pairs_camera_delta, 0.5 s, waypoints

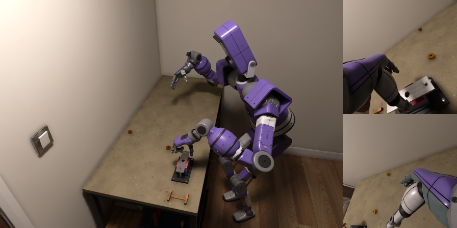R 52 -199 1565, -8 90 -42, -82 19 55, 96, tips 15 -12 123, 21 106 124, 4 106 125, -13 107 122. L 53 202 1236, -1 83 56, 97 13 -18, 60, tips 15 4 124, 15 -97 126, 6 -44 75, -10 -40 66. Base. Camera 975, -5 -83 -56

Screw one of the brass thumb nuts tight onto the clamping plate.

R: position x=+0 y=+0 z=+0 | L: position x=-38 y=-35 z=+71 rotation rx=+0.7 ry=-22.7 rz=+0.3 grip=-29 thumb thumb_x=+0 thumb_y=-18 thumb_z=+0 index index_x=+0 index_y=+20 index_z=-1 middle middle_x=+0 middle_y=+0 middle_z=+0 ring ring_x=+0 ring_y=+0 ring_z=+0 | base forward=+0 left=+0 turn_left=+0.0
